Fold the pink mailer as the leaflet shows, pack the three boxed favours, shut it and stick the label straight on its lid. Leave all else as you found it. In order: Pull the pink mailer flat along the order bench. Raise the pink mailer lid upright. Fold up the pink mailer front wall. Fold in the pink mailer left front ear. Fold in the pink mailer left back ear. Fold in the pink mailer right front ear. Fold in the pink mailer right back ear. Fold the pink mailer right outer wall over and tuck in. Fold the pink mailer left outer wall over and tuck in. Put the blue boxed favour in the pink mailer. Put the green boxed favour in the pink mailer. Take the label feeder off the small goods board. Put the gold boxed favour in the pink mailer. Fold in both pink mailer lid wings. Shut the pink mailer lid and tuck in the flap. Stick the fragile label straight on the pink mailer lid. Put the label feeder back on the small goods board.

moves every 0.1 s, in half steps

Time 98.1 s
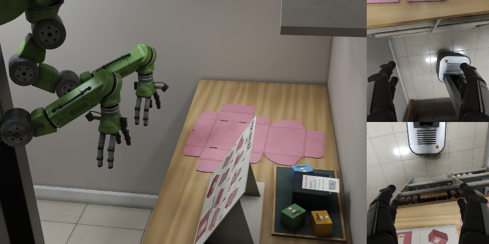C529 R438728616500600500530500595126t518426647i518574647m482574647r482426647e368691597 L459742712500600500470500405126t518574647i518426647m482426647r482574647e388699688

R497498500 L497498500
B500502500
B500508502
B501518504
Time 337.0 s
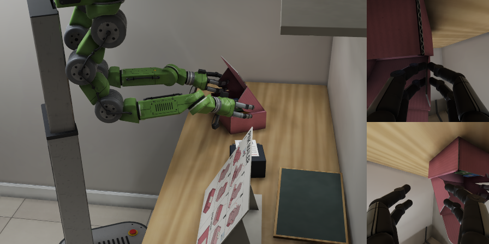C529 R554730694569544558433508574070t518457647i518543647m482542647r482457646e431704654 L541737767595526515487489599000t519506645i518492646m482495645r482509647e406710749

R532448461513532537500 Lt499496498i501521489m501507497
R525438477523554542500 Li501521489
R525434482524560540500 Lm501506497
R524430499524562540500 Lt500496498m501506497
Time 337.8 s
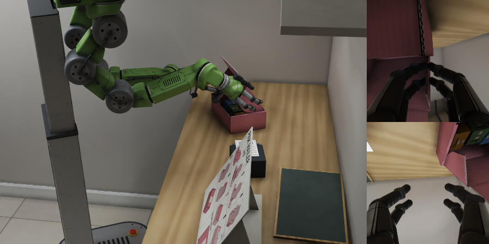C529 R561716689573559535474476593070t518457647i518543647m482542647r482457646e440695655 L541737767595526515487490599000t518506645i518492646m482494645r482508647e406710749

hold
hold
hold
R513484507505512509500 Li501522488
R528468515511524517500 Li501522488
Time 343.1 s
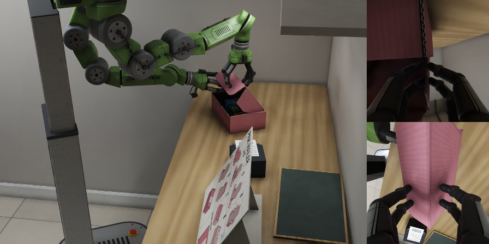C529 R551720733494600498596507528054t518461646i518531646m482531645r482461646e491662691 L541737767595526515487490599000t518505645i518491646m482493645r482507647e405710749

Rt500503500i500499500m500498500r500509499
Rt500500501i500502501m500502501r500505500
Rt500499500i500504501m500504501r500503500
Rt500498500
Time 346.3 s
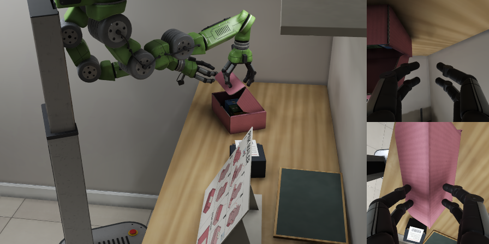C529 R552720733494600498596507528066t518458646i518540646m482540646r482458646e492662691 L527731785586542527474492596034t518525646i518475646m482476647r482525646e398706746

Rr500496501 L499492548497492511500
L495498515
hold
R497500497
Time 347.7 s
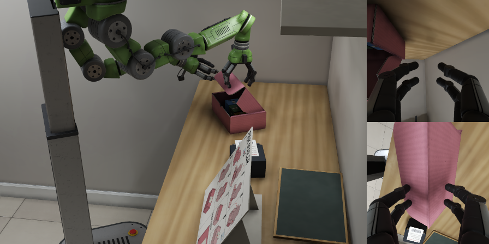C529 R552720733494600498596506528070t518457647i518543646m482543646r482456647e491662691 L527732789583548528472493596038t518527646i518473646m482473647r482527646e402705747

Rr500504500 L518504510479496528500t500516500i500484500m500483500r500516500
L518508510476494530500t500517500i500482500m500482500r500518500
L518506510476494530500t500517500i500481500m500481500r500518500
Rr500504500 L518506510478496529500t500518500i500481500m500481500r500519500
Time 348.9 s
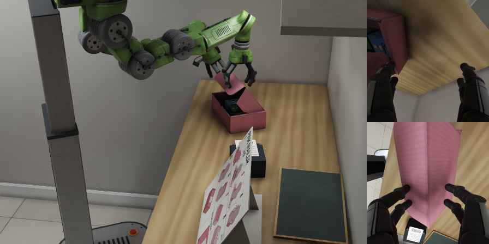C529 R552720733494600498596506528070t518457646i518543646m482543646r482457647e491662691 L538740792541591503461515591126t518575647i518426647m482426646r482574647e440692762

L504514477499500501500
hold
Rt500501501 L500498497
hold
Rt500500501
L499500499
hold
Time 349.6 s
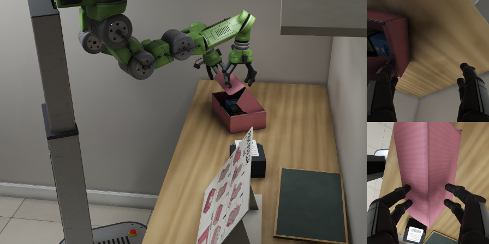C529 R552720733494600498596506528070t518457647i518543646m482543646r482457647e491662691 L539741790541591503461515591126t518575647i518426647m482426646r482574647e441692761

hold
hold
Rt500500499
L499498499
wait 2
L500506494
L505516490
L503522492
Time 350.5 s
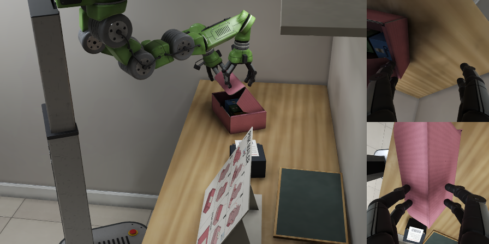C529 R552720733494600498596506528070t518457646i518543646m482543646r482457647e491662691 L539743789541591503461515591126t518575647i518426647m482426646r482574647e441692761

L500522494
Rr500504499 L499520496
L497518497500502500500
R494508497502500496500 L497516497i500502500
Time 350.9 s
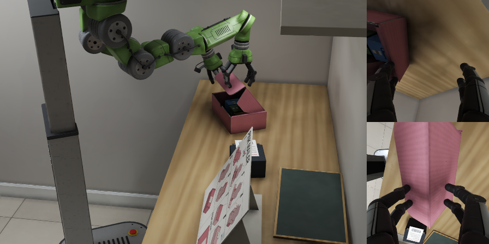C529 R551720733494600498596506528070t518457646i518543646m482543646r482458646e491662691 L540746789542591502461516591126t518575647i518423646m482426646r482574647e441693761

R492516497502500493500r500503500 Li500503501
R492522497502500493500 Li500504501
R496522498503502494500t500500501 Li500505502
R500522500r500502501 Li500506502
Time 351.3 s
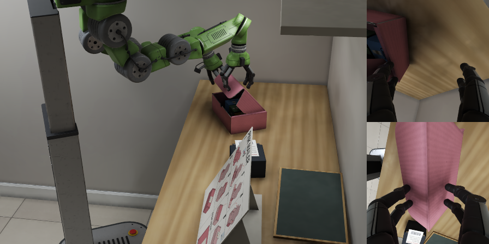C529 R550723733498600499596502528070t518457646i518543646m482543646r482458646e488666689 L540746789542591501461517591126t518575647i518423645m482426646r482574647e441693761

R506522500501500499500 Li500506503
R507524502500500500500r500502501 Li500506503
R507524502500500503500 Li500506503
R508520500500500503500 Li500507503
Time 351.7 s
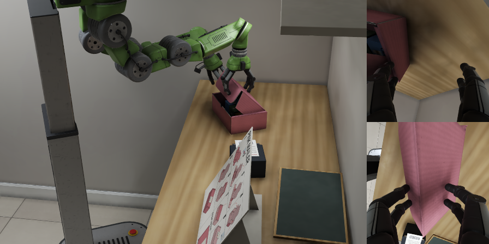C529 R551728733497600499596503528071t518456647i518543646m482543646r482457647e490667690 L540746789542591500461518590126t518575647i518423645m482426646r482574647e441693761

R508520500500500503500 Li500508503
R506522500500500500500 L497512497506500503500
R499522499503500494500t500502499 Li500509504
R493522496505500487500
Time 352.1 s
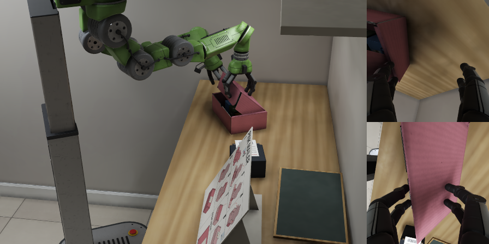C529 R552732733496600499596504528071t518456647i518543646m482543646r482456647e490669690 L540746789542591501461518590126t518575647i518424645m482426646r482574647e441693761

R490524495505502482500 Li500510504
R487526495505502482500t500503500r500504500
R487524495505500482500 Li500510504
R490524495505500482500i500499501m500499501 Li500510504
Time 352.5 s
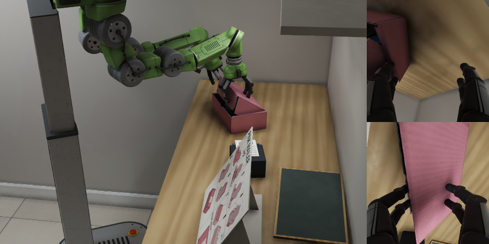C529 R550735733509600503596490527072t518457646i518544646m482544646r482457647e482677686 L540746789542591500461518590126t518575647i518424646m482426646r482574647e441693761

R490524495505500485500r500504500 Li500511504
R490524495505500485500i500498501
R490522495503500486500 Li500511504
R490520495503500489500i500497500m500497500r500504500 Li500511504
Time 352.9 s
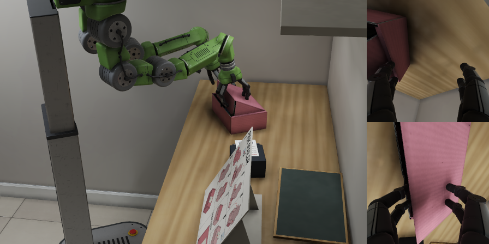C529 R548739732521597506594478527072t518457646i518545647m482545647r482457647e474685682 L540746789542591500461518590126t518575647i518425646m482426646r482574647e441693761

R492516497503500492500i500496500
R494512497i500495500 Li500512504
Ri500494500m500495500
Rt500503501i500493500m500494501
Rm500493501 Li500512504
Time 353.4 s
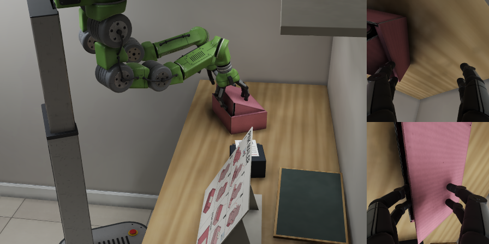C529 R548740732526596508593473527073t518457647i518546647m482546646r482457647e471687680 L540746789542591500461518590126t518575647i518425646m482426646r482574647e441693761

Ri500492500
Ri500491500m500492500r500505500
hold
Rt500503499i500491500m500491500
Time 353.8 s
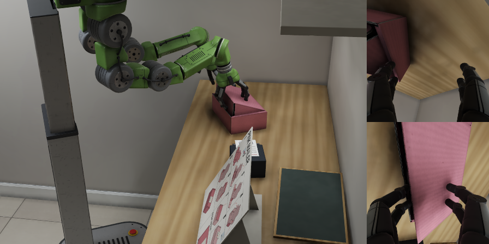C529 R548740732526596508593473526073t518457647i518545647m482546647r482457647e471687680 L540746789542591500461518590126t518575647i518425646m482426646r482574647e441693761

Ri500490500m500491500 Li500513504
R496504496498500504500t500499499i500494500m500495500r500500499
R483500491497500511500t500492500i500501501m500501501r500493500
R474496486494500517500t500486500i500506501m500506501r500488500
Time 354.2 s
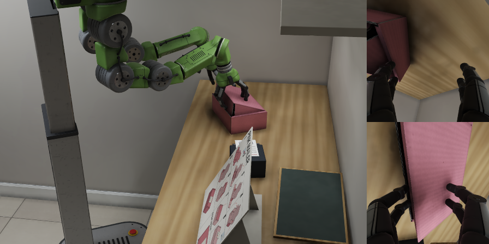C529 R547740732525597507593474527074t518456647i518546647m482546647r482456647e471687680 L540746789542591500461518591126t518575647i518425646m482426646r482574647e441693761

R471500486494500520500i500507500m500507500r500488500 Li500513505
R476506489494500520500t500494500i500504500m500504500r500493500
R482510492495500521500t500499500
R486512494495500521500t500501500m500497500 Li500514505
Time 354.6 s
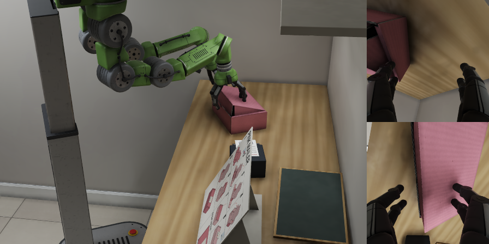C529 R542740730512599504595488527100t518443647i518559646m482560647r482444647e473683681 L540746789542591500461518591126t518575647i518425646m482426646r482574647e441693761

R489514494494500522500
R490514495492500521500i500494501m500494501
R494512497494500520500m500494501
R494512497494500520500i500493501m500494501
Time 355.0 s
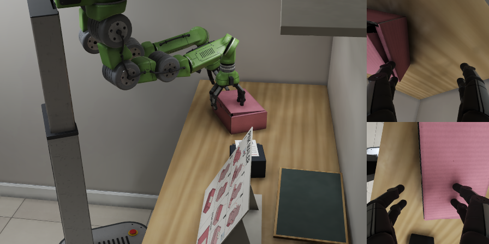C529 R540741729500600500596500528099t518444647i518559647m482558646r482444647e479679684 L540746789542591500461518591126t518575647i518426647m482426646r482574647e441693761

R497512497494500520500i500494500
R497510497495500518500i500494500m500496500
R497508497m500497500
hold
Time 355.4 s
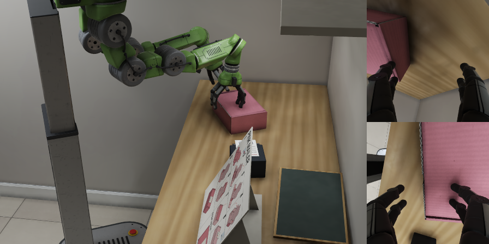C529 R540742729489599497595511527095t518444647i518555646m482555646r482444647e484675687 L540746789543591500461518590126t518575647i518426647m482426646r482574647e441693761

Li500514505
hold
Ri500497501m500498501
hold
R496506496t500503500i500495501m500495501r500502500 L494508500t500497499i500510502m500503500r500497499
R497482491t500508500i500490500m500490500r500508500 L494486505t500491499i500511500m500509500r500491499
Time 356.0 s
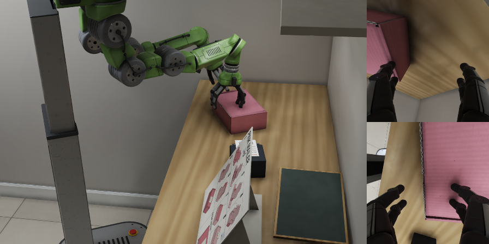C529 R540742729489599497595511528094t518445647i518555647m482555646r482444647e484676687 L540746789542591500461518590126t518574647i518426647m482427646r482573647e441693761

R501458483497502503500t500512500i500488500m500487500r500511500 L496458507503500503500t500491500i500507501m500505501r500495500
R504454469498508486500i500489500m500488500r500511500 L512440483492502500500t500495501i500509502m500508502r500493502
R500472453497516470500t500506500i500488500m500488500r500511500 L526440451477504499500t500491503i500514503m500516503r500485504
R498490442494522459500t500504500i500488500m500488500r500512500e431552455 L536446428466506499500t500502500i500499499m500500499r500499500
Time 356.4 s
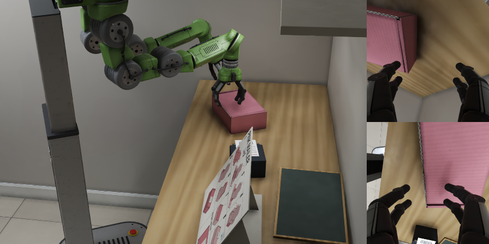C529 R541736723498600496598503522068t518457647i518541647m482540647r482457647e478676682 L543737785542591493462524589110t518564648i518438649m482438649r482563649e444689762

R502496438493526455500t500505500i500488500m500488500r500512500 L544450418461506496500t500500499i500499498m500499498r500501498
R503502436493526452500t500507500i500488500m500488500r500512500 L549454415458506496500t500501498r500503497
R506504439493526452500t500511500i500488500m500488500r500512500 L551454417456506497500t500496501i500506501m500507501r500495501
R505506441493526452500t500512500i500495500m500495500r500512500 L549454418456506497500t500499499i500500499m500500499r500500499
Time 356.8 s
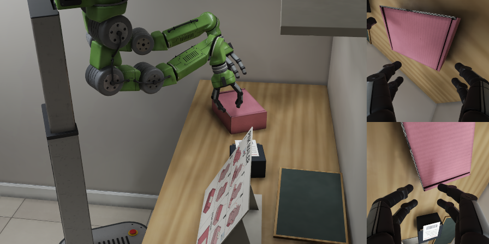C529 R542735712526596490596474506049t518463647i518528647m482528647r482469647e462687672 L551728769543585470466546582110t518563647i518438647m482438647r482562647e453683764

R505508441493526452500t500512500i500495500m500495500r500506500 L548456419459506497500
R503516439493526452500t500502499r500502499 L542460428463506496500t500501499i500497499m500497499
R503526439492526450500t500504499i500490498m500490498r500508498 L532468440469504496500
R503530439492524450500t500503500i500499500m500499500r500502500 L517480465482502498500
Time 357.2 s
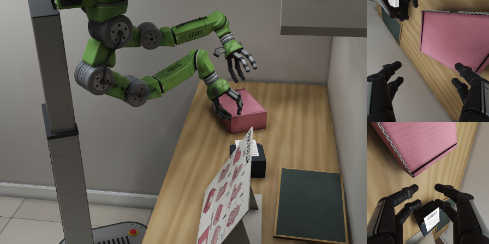C529 R545738698557579477579440489031t518474646i518520646m482520646r482479646e449695664 L561718752542571444470569566109t518563646i518437647m482438646r482562646e461678765

R505530441492524450500
R506530442492526450500t500499500i500502500m500502500r500499500
R507530444493526452500t500502500i500501500m500502500r500499500
R506528451496522457500
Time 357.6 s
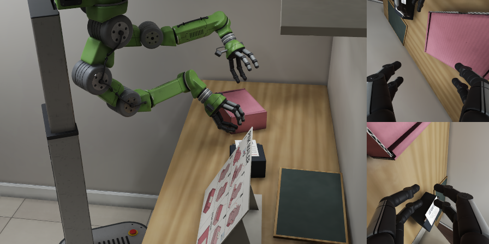C529 R547744685574554461551416481028t518476646i518520646m482520646r482480646e443702659 L562717750542570442471571564110t518563647i518437647m482438646r482562646e461678765

R504522461495516466500
R501512477496510479500
hold
R497500497
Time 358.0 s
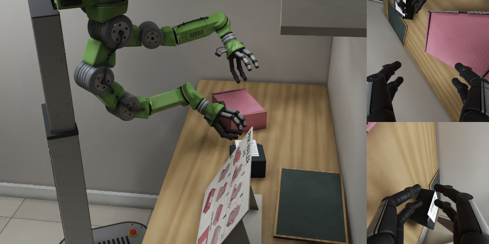C529 R548746680579541454535409479025t518479646i518520646m482521646r482480646e442705658 L562717750542570442471571564110t518563647i518437647m482438646r482562646e461678765

hold
hold
hold
R516502482e506486503 Le504486502
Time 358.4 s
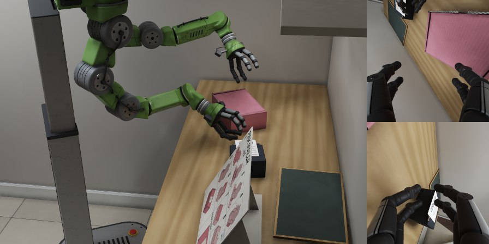C529 R548746679579541454535409480025t518479646i518520646m482521646r482480646e442705658 L562717750542570442471571564110t518563647i518437647m482438646r482562646e461678765

R529504464500498500500
R525504457
R513504458
R504500461
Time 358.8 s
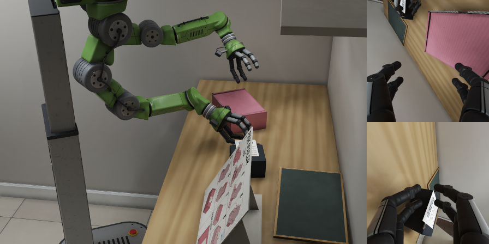C529 R553747671579541455535409480025t518479646i518520646m482521646r482480646e442703657 L562717750542570442471571564110t518563647i518437647m482438646r482562646e461676765

R500498465
R498498477
R497498491
hold
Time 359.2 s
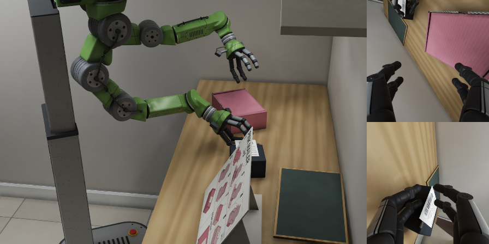C529 R553747667579541455535409480025t518479646i518520646m482521646r482480646e440703656 L562717750542570442471571564110t518563647i518437647m482438646r482562646e461676765

hold
Rt500502500i500498500m500498500r500502500
Rt500505500i500496500m500496500r500504500
Ri500496500
Rt500505500i500496500m500496500r500504500
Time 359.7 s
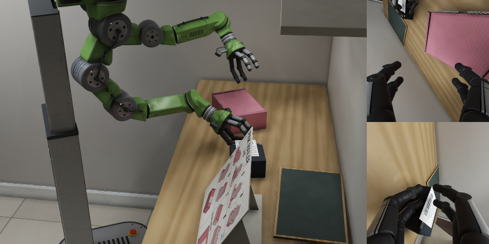C529 R553747667579541455535409480018t518483646i518517646m482518646r482483646e440703656 L562717750542570442471571564110t518563647i518437647m482438646r482562646e461676765

Rt500505500i500496500m500496500r500504500
Rt500505500i500496500m500496500r500504500
Rt500505500i500496500m500496500r500504500
Rt500505500i500496500m500496500r500504500
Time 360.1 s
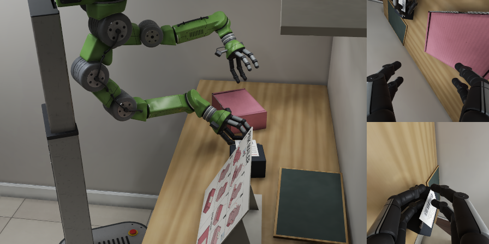C529 R553747667579541455535409480009t518488646i518513646m482514646r482486646e440703656 L562717750542570442471571564110t518563647i518437647m482438646r482562646e461676765

Rt500505500i500496500m500496500r500504500
Rt500505500i500495500m500496500r500504500
Rt500504500i500495500m500496500r500504500
Ri500495500m500496500r500505500
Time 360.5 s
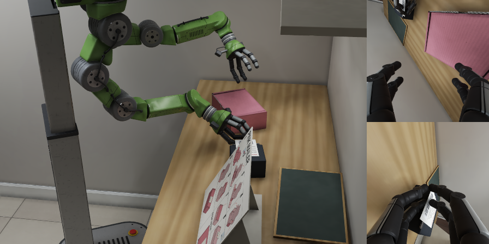C529 R553747667579541455535409480000t518494647i518509647m482509646r482491646e440703656 L562717750542570442471571564110t518563647i518437647m482438646r482562646e461676765

Rm500496500r500505500
R498494504t500502499i500497499m500498499r500502499
R500490508t500504498i500494497m500495498r500505498
R500488514
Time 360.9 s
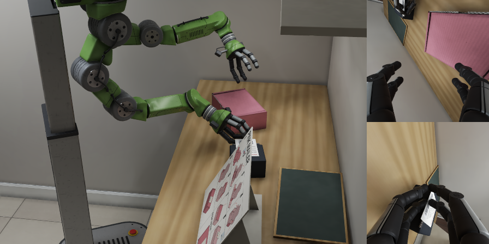C529 R553747667579541454535409480000t518495647i518507647m482508647r482493647e440703656 L562717750542570442471571564110t518563647i518437647m482438646r482562646e461676765

R499486520t500505498i500494497m500495498r500506497
R498482521
R498476524
R498472524r500504498
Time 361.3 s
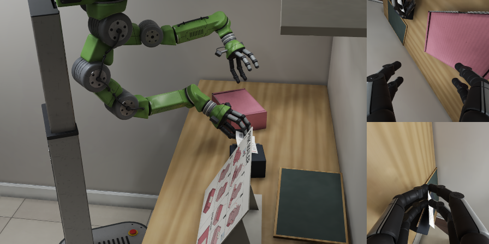C529 R553743672579541455535409480000t518495647i518507647m482507646r482494646e441702657 L562717750542570442471571564110t518563647i518437647m482438646r482562646e461676765

R498466527t500504498
R499458531 L499498499
R499450534
R498452532t500503498i500495498
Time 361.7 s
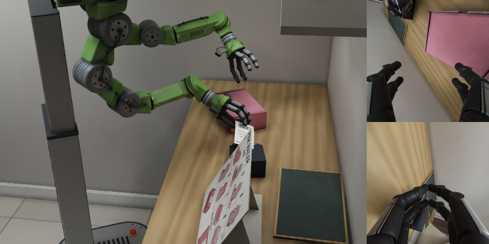C529 R553736678579541455535409480000t518495647i518507647m482507646r482494646e443701659 L562717750542570442471571564110t518563647i518437647m482438646r482562646e462676765

R498462527
R500478514
hold
hold
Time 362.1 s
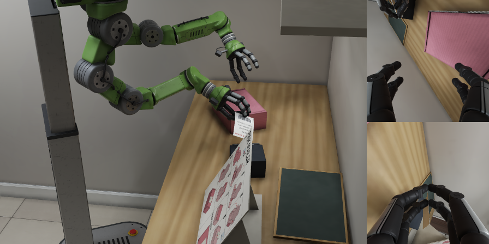C529 R553730682579541455535409480000t518495646i518507647m482507646r482494646e445700661 L562717751542570442471571564110t518563647i518437647m482438646r482562646e462676765

hold
hold
hold
R511492523505484506500i500496498
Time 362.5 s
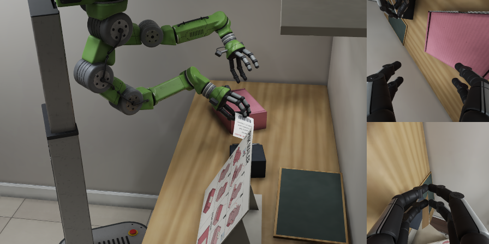C529 R553730682579541455535409480000t518495646i518507647m482507646r482494646e445700661 L562717750542570442471571564110t518563647i518437647m482438646r482562646e461676765

R524484546510466510500
R532480555512458513500
R532480555512456513500t500503498
R528482556511454512500
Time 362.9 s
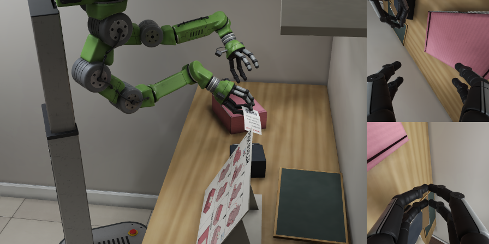C529 R559728692584549476546413483000t518495646i518507647m482507646r482494646e445698660 L562717750542570442471571564110t518563647i518437647m482438646r482562646e462676765

R522484556508454509500t500502499
R515486554508454506500
R512486554507454504500
R508488553507452502500
